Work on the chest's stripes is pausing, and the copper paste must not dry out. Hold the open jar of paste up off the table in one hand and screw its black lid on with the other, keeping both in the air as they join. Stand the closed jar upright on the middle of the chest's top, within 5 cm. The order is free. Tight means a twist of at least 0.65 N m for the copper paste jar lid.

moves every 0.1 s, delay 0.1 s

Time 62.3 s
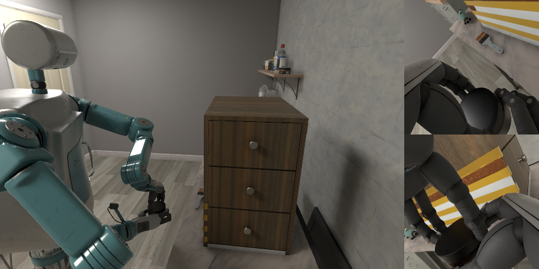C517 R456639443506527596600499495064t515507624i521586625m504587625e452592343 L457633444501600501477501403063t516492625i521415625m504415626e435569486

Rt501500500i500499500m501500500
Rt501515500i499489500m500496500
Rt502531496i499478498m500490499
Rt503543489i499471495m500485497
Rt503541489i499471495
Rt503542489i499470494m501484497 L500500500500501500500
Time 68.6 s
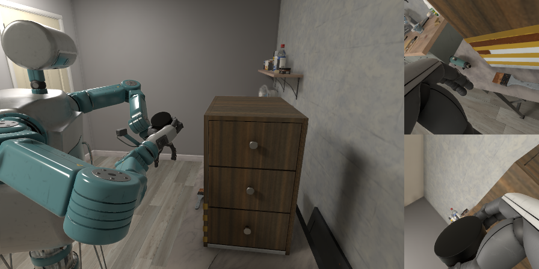C517 R469547444478489597595474519060t516509625i522583625m504584625e466547324 L459606491501600500433501425086t515504625i521403625m504403625e413533535

R547459512495503502500
R550465516494504503500
R553470519493505504500e505460522
R555477522492506504500e504458530
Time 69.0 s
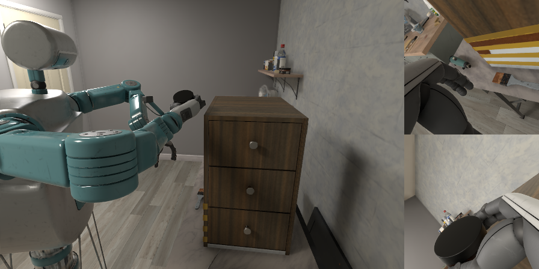C517 R489530449481495598596479518060t516509625i522583625m504584625e467532328 L459606491501600500433501425086t515504625i521403625m504403625e413533535

R557482523491506504500
R558489525490506505500
R557492526490507505500
R552497526490507505500
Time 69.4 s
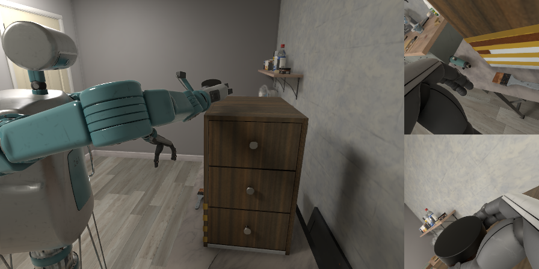C517 R516521460488507599599488512060t516509625i522583625m504584625e469515347 L459606491501600500433501425086t515504625i521403625m504403625e413533535

R546500525491506504500
R540503522492506503500
R535504519493505503500
R532505517494505503500
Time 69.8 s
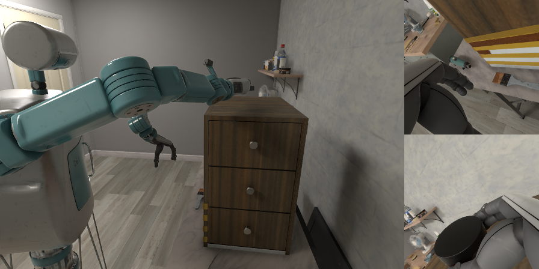C517 R534521469495518598600496506060t516509625i522583625m504584625e469510366 L459606491501600500433501425086t515504625i521403625m504403625e413533535

R530506517494505502500
R526506516494504502500
R521505513495503502500
R513504508
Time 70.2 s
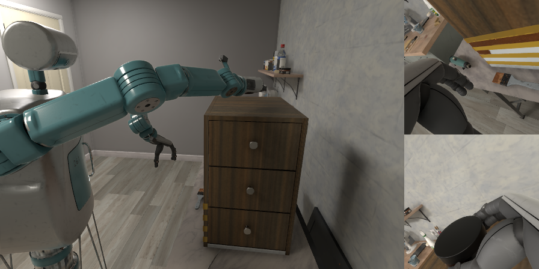C517 R546522476498526597600500502060t516509625i522583625m504584625e467516384 L459606491501600500433501425086t515504625i521403625m504403625e413533535

R507503503
R503502501499501500500t503544488i498472495m501487498
hold
R500500500500501500500 L500500500
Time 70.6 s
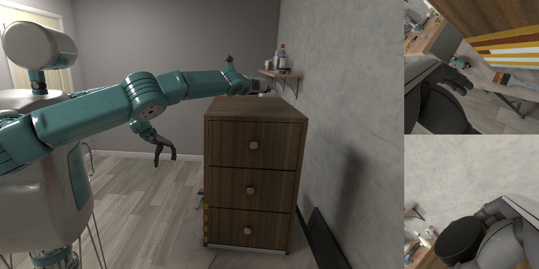C517 R549523477499528596600501500060t516509625i522583625m504584625e467519388 L459606491501600500433501425086t515504625i521403625m504403625e413533535

hold
hold
R500502500499500499500
R500506501498500499500
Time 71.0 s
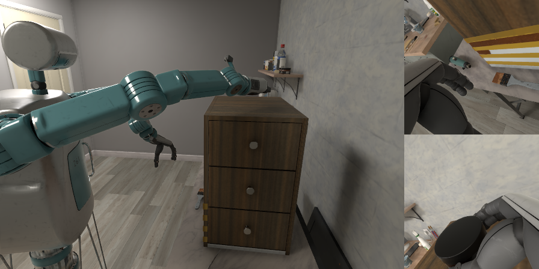C517 R549523477500528596600501500060t515509624i521584625m504585625e466518388 L459606491501600500433501425086t515504625i521403625m504403625e413533535

R500512501497500500500e504507498
R500517501496500500500e504508498
R500517500496500500500e502504500
R499515501
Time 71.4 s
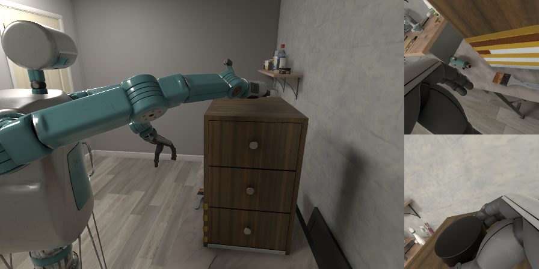C517 R549529478500532595600500500060t515509624i521584625m504585625e467521388 L459606491501600500433501425086t515504625i521403625m504403625e413533535

R499511501499500500500
R501508500
R501505499
R499503500
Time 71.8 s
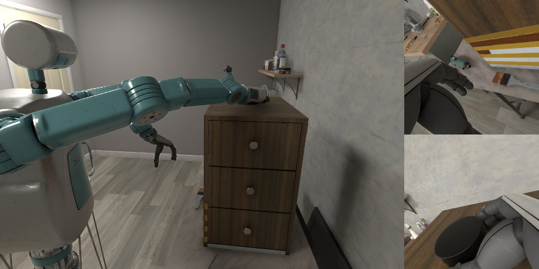C517 R549533478500534594600500500060t515509624i521584625m504585625e468522388 L459606491501600500433501425086t515504625i521403625m504403625e413533535

hold
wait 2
Rt501523497i499485499m500493499
Rt499500500i500500501m500499500
Rt500499500i500501500m500501500
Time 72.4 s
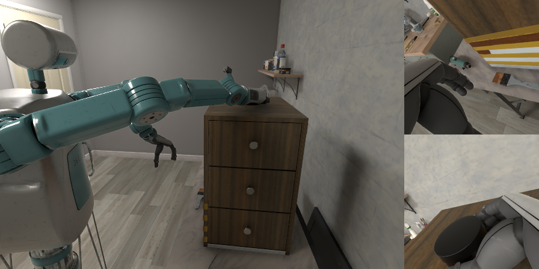C517 R549534478500534594600500500061t516509624i521585626m504585625e468521387 L459606491501600500433501425086t515504625i521403625m504403625e413533535

Rt500499500i500501500m500501500
Rt500499500i500501500m500502500
Rt500498500i500502500m500503500
Rt499491499i500508500m500509500
Rt499489499i500513499m500517499
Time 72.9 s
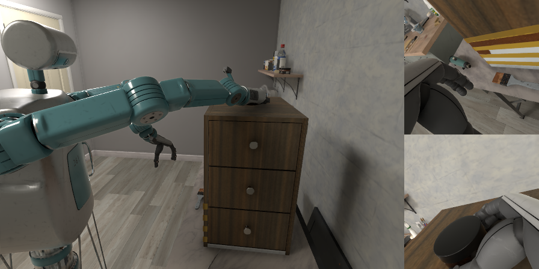C517 R549534478500534594600500500070t516504624i522589626m504589625e468521387 L459606491501600500433501425086t515504625i521403625m504403625e413533535

Rt499490500i499512500m500520499
Rt500495500i499506499m500517498
R501500500i500499500
Rt500501500i500496500m500503500
